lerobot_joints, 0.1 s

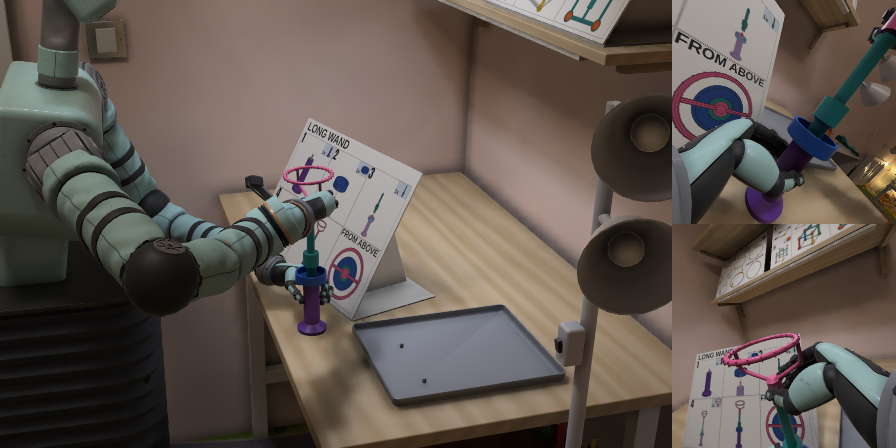R joints 39 80 -42 129 36 -8 108, 454 -124 983, 1 91 -42, 97 8 21, 9, tips 16 29 104, 18 52 105, 3 49 105. L joints 30 17 -50 92 5 -11 109, 457 -118 803, 0 -98 -17, -100 0 0, 22, tips 13 -21 104, 18 -55 105, 5 -56 105. Torso joints 204. Base. Camera 155 -1522 1555, 22 89 -39, 97 -24 0
{"right_j1.pos": 38.6, "right_j2.pos": 79.8, "right_j3.pos": -42.5, "right_j4.pos": 129.3, "right_j5.pos": 36.1, "right_j6.pos": -8.3, "right_j7.pos": 107.7, "right_grip.pos": 12, "right_thumb_x.pos": 16.4, "right_thumb_y.pos": 28.8, "right_thumb_z.pos": 103.7, "right_index_x.pos": 17.8, "right_index_y.pos": 52.4, "right_index_z.pos": 105.0, "right_middle_x.pos": 2.8, "right_middle_y.pos": 49.3, "right_middle_z.pos": 104.9, "left_j1.pos": 29.6, "left_j2.pos": 16.7, "left_j3.pos": -49.8, "left_j4.pos": 92.0, "left_j5.pos": 5.4, "left_j6.pos": -11.1, "left_j7.pos": 109.2, "left_grip.pos": 27, "left_thumb_x.pos": 12.8, "left_thumb_y.pos": -20.8, "left_thumb_z.pos": 104.2, "left_index_x.pos": 18.0, "left_index_y.pos": -54.8, "left_index_z.pos": 105.0, "left_middle_x.pos": 4.8, "left_middle_y.pos": -55.8, "left_middle_z.pos": 104.9, "t1.pos": 203.8, "forward.pos": 0.0, "left.pos": 0.0, "turn_left.pos": 0.0}

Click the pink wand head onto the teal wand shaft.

{"right_j1.pos": 33.3, "right_j2.pos": 76.0, "right_j3.pos": -38.9, "right_j4.pos": 128.2, "right_j5.pos": 31.2, "right_j6.pos": -7.1, "right_j7.pos": 104.7, "right_grip.pos": 0, "right_thumb_x.pos": 18.1, "right_thumb_y.pos": 68.8, "right_thumb_z.pos": 77.3, "right_index_x.pos": 16.8, "right_index_y.pos": 23.4, "right_index_z.pos": 88.5, "right_middle_x.pos": 4.1, "right_middle_y.pos": 33.6, "right_middle_z.pos": 96.1, "left_j1.pos": 29.8, "left_j2.pos": 16.7, "left_j3.pos": -49.8, "left_j4.pos": 91.8, "left_j5.pos": 5.5, "left_j6.pos": -11.2, "left_j7.pos": 109.3, "left_grip.pos": 9, "left_thumb_x.pos": 19.0, "left_thumb_y.pos": -63.8, "left_thumb_z.pos": 80.1, "left_index_x.pos": 16.7, "left_index_y.pos": -23.7, "left_index_z.pos": 87.4, "left_middle_x.pos": 4.3, "left_middle_y.pos": -38.7, "left_middle_z.pos": 96.8, "t1.pos": 203.1, "forward.pos": 0.0, "left.pos": 0.0, "turn_left.pos": 0.0}
